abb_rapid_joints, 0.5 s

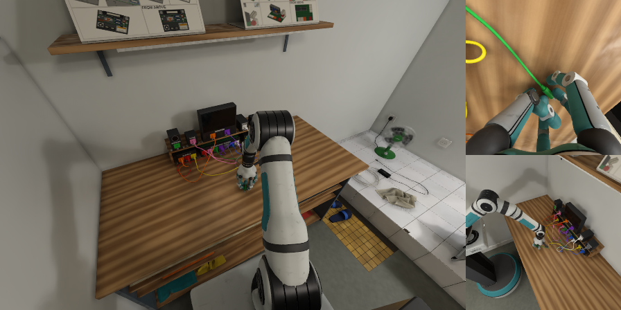R joints 20 47 96 3 43 -165, 569 -172 17, -9 6 -99, -80 59 11, 35, tips 0 28 100, 21 -7 147, 14 20 147, -14 20 147, -22 -7 147. Torso joints 683. Base. Camera 19 152 835, 67 -30 -68, -41 -91 0
MoveAbsJ [19.5,46.6,95.7,2.7,43.4,-164.9], vmax, fine, tool0;
g_MoveTo 35.4;
Set_thumb [0.0,28.0,100.0];
Set_index [21.1,-6.9,146.8];
Set_middle [14.5,20.2,147.0];
Set_ring [-14.2,19.7,146.6];
Set_little [-21.7,-6.5,146.8];
Set_torso [683.0];
Set_base [0.0,0.0,0.0];

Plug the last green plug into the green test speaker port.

g_MoveTo 26.3;
Set_thumb [0.0,27.9,100.1];
Set_index [13.4,-3.9,147.1];
Set_middle [9.8,13.9,147.2];
Set_ring [-9.5,13.5,146.8];
Set_little [-13.9,-4.9,147.1];
Set_base [0.0,-0.1,0.0];
